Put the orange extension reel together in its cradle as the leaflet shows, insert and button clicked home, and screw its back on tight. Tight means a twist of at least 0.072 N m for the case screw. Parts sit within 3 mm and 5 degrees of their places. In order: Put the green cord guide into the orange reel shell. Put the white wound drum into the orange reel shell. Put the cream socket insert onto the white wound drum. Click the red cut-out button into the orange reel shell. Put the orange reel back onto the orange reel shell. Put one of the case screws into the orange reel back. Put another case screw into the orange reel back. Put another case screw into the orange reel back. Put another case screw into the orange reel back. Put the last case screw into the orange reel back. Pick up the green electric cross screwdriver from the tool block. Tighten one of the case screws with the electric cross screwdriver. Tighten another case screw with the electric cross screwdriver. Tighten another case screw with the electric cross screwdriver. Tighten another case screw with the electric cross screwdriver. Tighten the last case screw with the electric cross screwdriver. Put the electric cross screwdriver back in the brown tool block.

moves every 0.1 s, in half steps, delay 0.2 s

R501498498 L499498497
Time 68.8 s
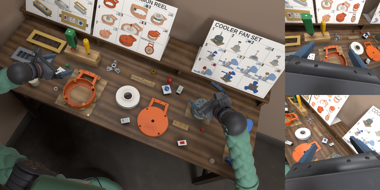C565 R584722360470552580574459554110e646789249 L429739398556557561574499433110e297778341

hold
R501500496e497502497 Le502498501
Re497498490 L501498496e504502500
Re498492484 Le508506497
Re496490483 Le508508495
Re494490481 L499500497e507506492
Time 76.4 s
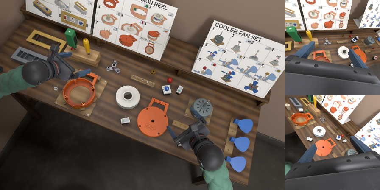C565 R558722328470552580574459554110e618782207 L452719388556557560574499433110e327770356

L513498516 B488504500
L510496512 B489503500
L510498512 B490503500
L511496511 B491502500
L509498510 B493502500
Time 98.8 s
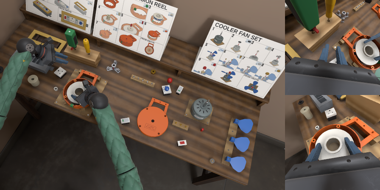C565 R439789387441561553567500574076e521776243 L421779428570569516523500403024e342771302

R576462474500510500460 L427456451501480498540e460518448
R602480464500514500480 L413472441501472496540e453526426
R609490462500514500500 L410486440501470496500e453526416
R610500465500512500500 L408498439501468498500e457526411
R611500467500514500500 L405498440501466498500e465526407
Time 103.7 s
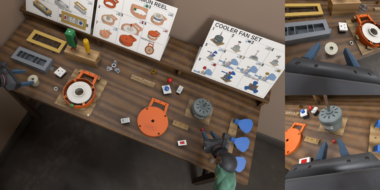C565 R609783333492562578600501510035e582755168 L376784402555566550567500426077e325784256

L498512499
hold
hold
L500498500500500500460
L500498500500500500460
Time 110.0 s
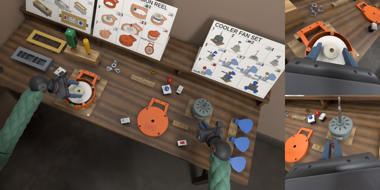C565 R594775346487562577599500517011e581757180 L442783387571567523531500405069e346787269

R383496530500482500500 L483392494e499486542
R382496530502482501500 L469394486e488484536
R382496530502484501500 L445410475e468484518
R382496528500484500500 L427438466e455490496
R380496529500482500500 L417462464e448494480
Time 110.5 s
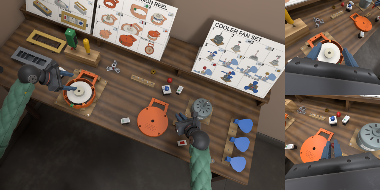C565 R565775354475562575595500531011e575762188 L436758385571567523531500405069e342783277

R382494530500482500500 L425482467e454496474
R385498531500484500500 L443494474
R383498530499484502500 L462498481
R388498530500484500500 L482498491
R386498529500482500500
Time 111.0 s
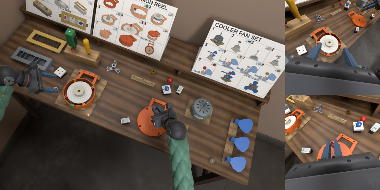C565 R534774362465562570589500545011e567767201 L420753378571566523531500405069e330782270

R384498529500482500500e454516564
R385496527500484500500
R385496527500484500500
R386494529500484500500
R384496529502482501500
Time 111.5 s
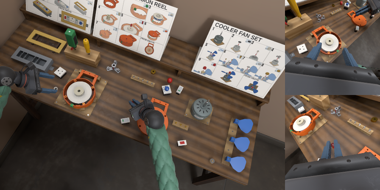C565 R505775370455562564582500558011e557771215 L419753378571567523531500405069e330782270

R385496527502482501500
R389498526499484502500e445504565
R387496527499484502500e440504567
R387496527500484500500e439500569
R387496527501484498500e442496568
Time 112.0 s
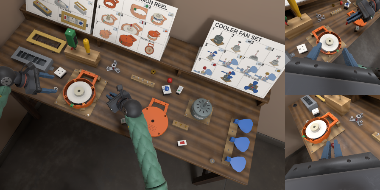C565 R475775378445562556572501569011e544772231 L419753378571567523531500405069e330782269

R389496526500484500500e442492568
R387496526500484500500e438490566
R403500523502486501500
R416504519502488501500
R442514512500492500500
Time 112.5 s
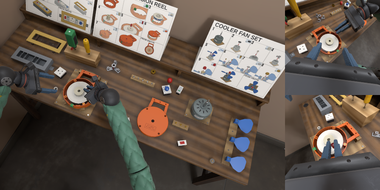C565 R447775386438562548562500579011e530771246 L419753378571567523531500405069e330782270

R470516506
R489510500
hold
hold
hold
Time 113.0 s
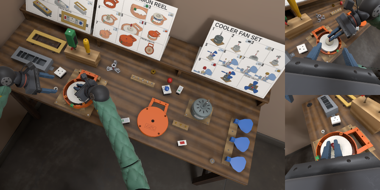C565 R438778388437562546559500581011e525770250 L419753377571567523531500405069e330782270

R501498498
hold
R503498497 L501496496
hold
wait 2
R503506497
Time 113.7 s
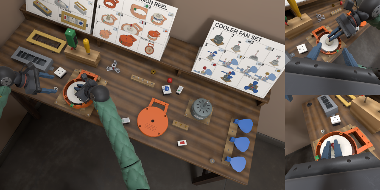C565 R439778388437562546559500581011e525770250 L419753377571567523531500405069e330782270

R503516497499500502500
R503522497
R501520498
R499518497
R499518497
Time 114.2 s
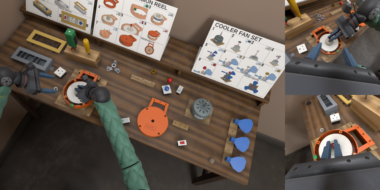C565 R439783388436562546559501581011e525771249 L419753377571567523531500405069e330782270

R501516496
R501514496
R501512496
R501510498
R501500498e491500507
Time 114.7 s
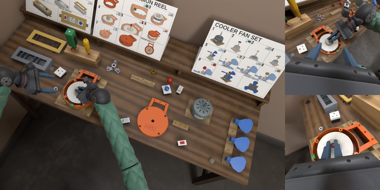C565 R439785388436561547559500581011e524772248 L419753377571566523531500405069e330782269

R501490498 L503498499
R501486496
hold
R501490496502500501500
hold
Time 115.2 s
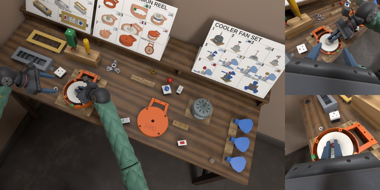C565 R439784388436562546559501581011e524772248 L419753378571567523531500405069e330782270

hold
hold
R501500498
R501506498500500500517
hold
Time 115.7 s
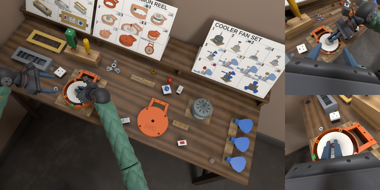C565 R439784388436562546559500581011e524772248 L419753377571567523531500405069e330782270

hold
hold
R501494496
R504470495
R515448495500498500508
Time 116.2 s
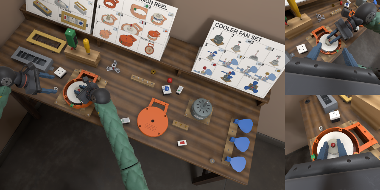C565 R439785388436562546559501581028e524772248 L419753377571567523531500405069e330782270

R552452494499496497500
R592472490498494495500e554480499
R616488488498494495500e562480489
R619494485498492495500e563478487
R617498485498492495500
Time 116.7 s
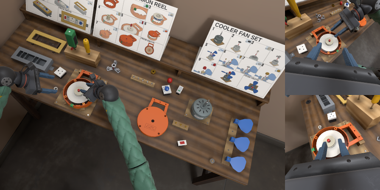C565 R455777386436564543556500583036e535768247 L419753377571567523531500405069e330782270

R616498487498492495500
R618500487498492495500
R618498487498492495500
R621500486496492494500e548472493
R616498487496492494500
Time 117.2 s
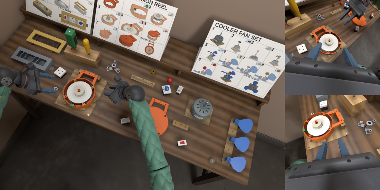C565 R485778383437568537550499587036e552761242 L419753377571567523531500405069e330782269

R616498487498492495500
R618498487498492495500
R619500485498492495500
R616498487498492495500e533470502
R621498486496492494500e531470503
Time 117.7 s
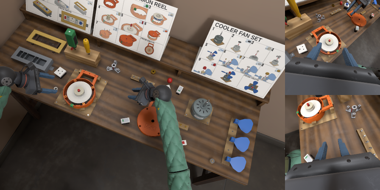C565 R515778380438572531544499590036e565754238 L419753377571567523531500405069e330782269

R619500485496494494500
R621500486498494495500
R614504488498492495500
R599520488
R578536491499496497500
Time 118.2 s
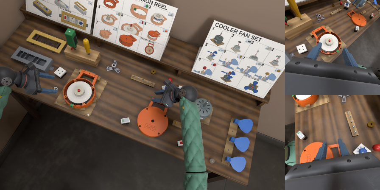C565 R546779378439575525538500593036e575746237 L419753377571567523531500405069e330782269

R552540492499498497500
R529530496
R510516497
R503504497
hold
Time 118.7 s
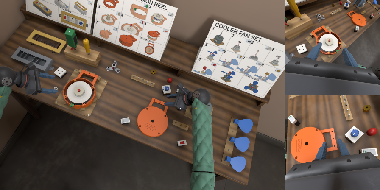C565 R559787377439576523536500593036e576744238 L419753377571567523531500405069e330782269

hold
hold
hold
R496496499
hold
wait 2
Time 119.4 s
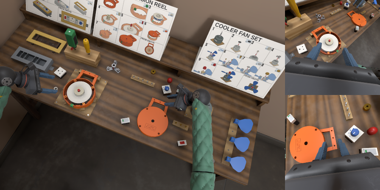C565 R559787377440576523536500593036e576744238 L419753377571567523531500405069e330782269

R483512504
R466530511e467516526
R458544514
R465546512
R477538509
R490526503
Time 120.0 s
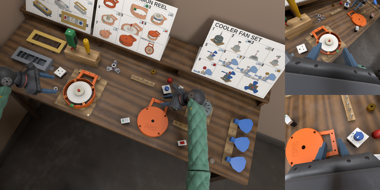C565 R552794379440576523536500593036e571747240 L419753377571567523531500405069e330782269

hold
R499500497
hold
R499498497500500500464
hold
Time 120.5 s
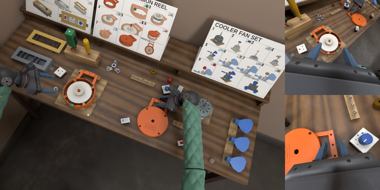C565 R550799380440576523536500593036e570748241 L419753377571567523531500405069e330782269

R501496498
hold
R501496498
hold
hold
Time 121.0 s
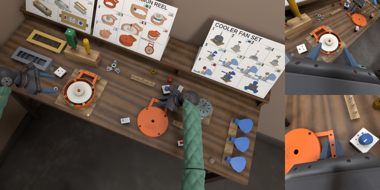C565 R550799380440576523536500593018e570748241 L419753377571567523531500405069e330782269

hold
hold
hold
R501496496
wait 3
R499468497
R496438499
R487410501
R470400506500500500500e503482520
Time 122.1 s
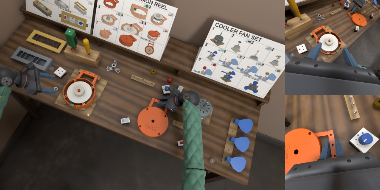C565 R550796380440576523536500593018e571747240 L419753377571567523531500405069e330782269

R440408516
R412432524
R392462530
R390482531
R386494529e445514550
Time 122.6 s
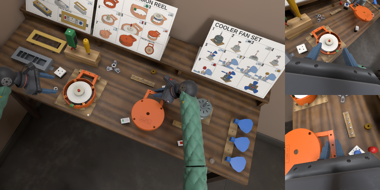C565 R536776384440577524536500593018e570745246 L419753377571567523531500405069e330782269

R386494529e440514552
R386496529
R388494530
R386496529
R385496531
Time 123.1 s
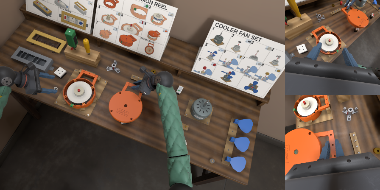C565 R507775393440577523536500593018e557748256 L419753377571567523531500405069e330782269

R390496531e428502554
R390494531
R386494529499500502500
R391494529
R400498526
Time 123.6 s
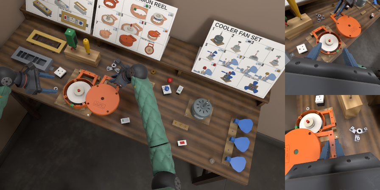C565 R477775401440577523536500593018e541748268 L419753377571567523531500405069e330782269

R415504521e431494540
R441512514
R466516506
R489510500
R499502497
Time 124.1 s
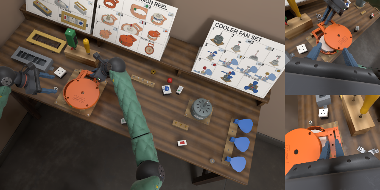C565 R456777408440576523536500593018e529748275 L419753377571566523531500405069e330782269

hold
hold
R492496510
R482498525
R474500535499498502500
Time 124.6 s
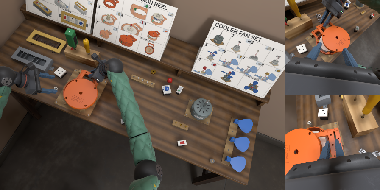C565 R455779408440576523536500593018e528748276 L419753377571567523531500405069e330782269

R476506536
R484514524
R495520509
R503520499
R503522497
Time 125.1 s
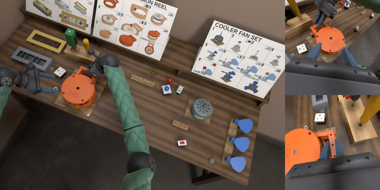C565 R449782416439576523535501594018e520744282 L419753377571567523531500405069e330782269

R501518496
R500518496
R499514497
R501510498
R501504496
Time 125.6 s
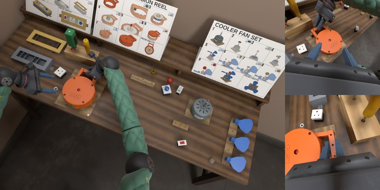C565 R449788416439576523535500594018e519745281 L419753377571567523531500405069e330782269

hold
hold
hold
R501500496500500500514
hold
hold
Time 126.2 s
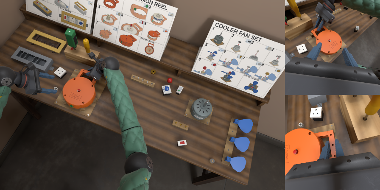C565 R449789416439576523535500594018e518745281 L419753377571567523531500405069e330782269

hold
R499480497
R501456496e494490510
R508432484502502501540
R523424462
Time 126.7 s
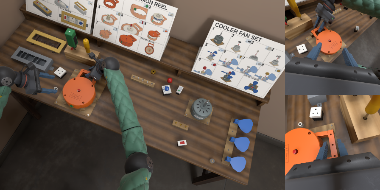C565 R449787416439576523535500594032e519745282 L419753377571567523531500405069e330782269

R541436437501504503500
R552464415500504504500
R556490404500506504500e562548421 L515500501500500500460
R560496399500506504500e561548414 L538506508500500500460
R560500399500506504500e559542411 L565516514500502500460
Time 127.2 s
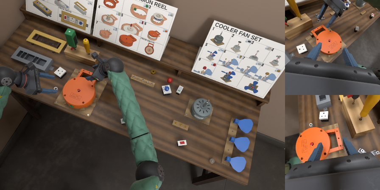C565 R458774402439575526539500592072e536752268 L419753377571566523531500405069e330782270

R559498402500506504500e559534413 L589520519503502499477
R559500401502504505500e556532410 L605526523501502498500
R559498401502504505500e555526407 L608524524501502498500
R559498401500506504500e553520407 L607524524
R560498399500506504500e552518402 L608526524503502499500
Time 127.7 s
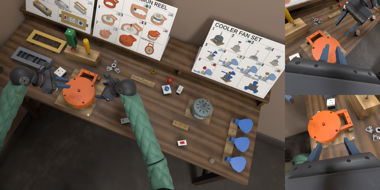C565 R473774377438572530544500590072e552761242 L439759382572566521529500404022e345784277

R559498401500506504500e550514403 L607526524
R557498402501504503500e548508403 L607526524501502498500
R555500407501504503500 L607526524501504498500
R549506416501504503500 L608526524e586490533
R538512435501504503500 L608524524501502498500e589488532
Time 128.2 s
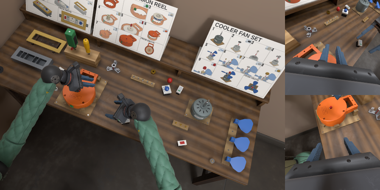C565 R488774352438570535548500587072e566764215 L467766389573565520527500404022e365784285

R521518461 L606526525501502498500e587486531
R510516480499500502500 L603526527e584482532
L603526527501502498500e584480532
L604526525e584476532
L604526525503502499500e584472532
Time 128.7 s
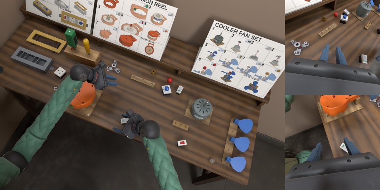C565 R496778340437569536550500586072e570765203 L496774396574564518524500403022e386781291

L604524525e584466532
L606524525501502498500e585462535
L596524524501502498500e582462533
L586520520e576460531
L569516516e561464525
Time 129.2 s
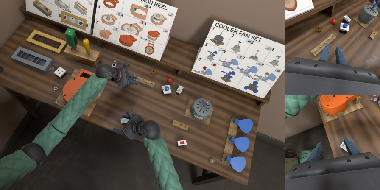C565 R496778340437569536550501586072e570765203 L524781403575563517522500402022e406774299

L547510512501500498500e547470522
L525504507
hold
hold
hold
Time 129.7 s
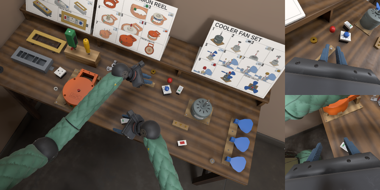C565 R495778341437569536550501586072e570765204 L538785407576563517521500402022e414769302

R498498499
hold
R497500501 L496496500
hold
L496496500
R496496499
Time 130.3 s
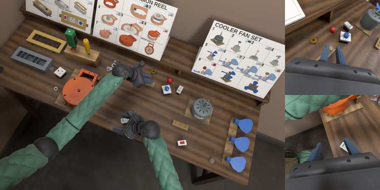C565 R495778341437569536550501586072e570765204 L537785407576563517521500402022e414769302

hold
L500498500
L513508501
L523518502500502500500
R498498499 L521528502
L511532500
L501530498
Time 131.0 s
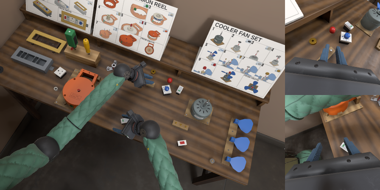C565 R495778341437569536550501586072e570765204 L541788407576563516520500402022e417767303

L498518499
hold
hold
hold
L497496497500500500478
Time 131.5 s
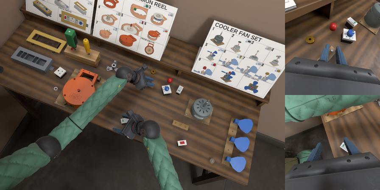C565 R495778341437569536550501586072e570765204 L542794407576563516520500402022e417767303

hold
L496498499
hold
hold
hold
L498490499e517490506
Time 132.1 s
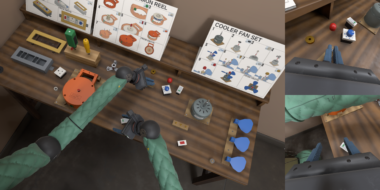C565 R495778341437569536550501586072e570765204 L542794407576563516520500402008e417767302

L498476499
L498446499
L492420499
L472410494500498500500e493494512
L447420486e478508500
L418448479498496499500e456524487
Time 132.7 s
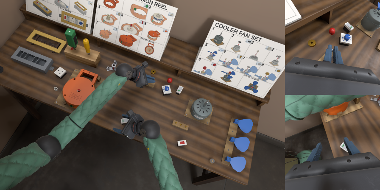C565 R495778341437569536550501586072e570765204 L541783407576563516521501402008e416767303

L400476477498496499500e438534478
L392496474500496500500e429538473
L390498473500496500500e428536470
L388500474500494500500e427532468
L390500475500494500500e427528468
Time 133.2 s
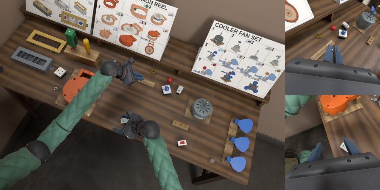C565 R495778341437569536550501586072e570765204 L519774402575563519525501403008e399777296

L390500475500494500500e427526468
L390498475498496499500e427522468
L386500474498496499500e426520465
L388498474500494500500e426518463
L390500475500494500500e426516463
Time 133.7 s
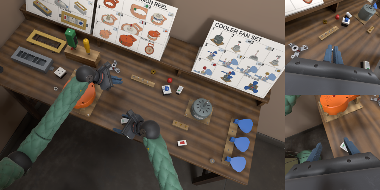C565 R495778341437569536550501586072e570765204 L490774395574563523530500404008e378784286

L388500474500494500500e424512463
L392498476e429508462
L390498475500496500500e427506461
L392498474500494500500e430504460
L392500474500494500500e430502458
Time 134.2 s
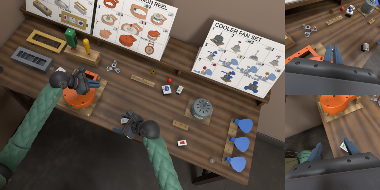C565 R495778341437569536550501586072e570765204 L462774389573563527534500406008e358788274

L390498475500494500500e430500458
L394498475500494500500e435498458
L404502476e442496461
L422508481500496500500
L447516486
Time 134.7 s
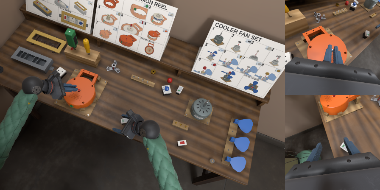C565 R495778341437569536550501586072e570765204 L434774382571563531539501408008e339788261

L471518491
L489512496
L496502499
hold
hold
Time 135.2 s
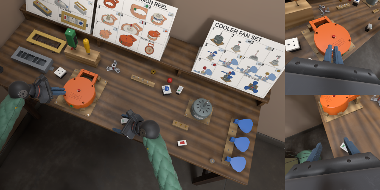C565 R495778341437569536550501586072e570765204 L424778380571563532541500409008e334787256

hold
hold
L501498496
hold
hold
L501496498
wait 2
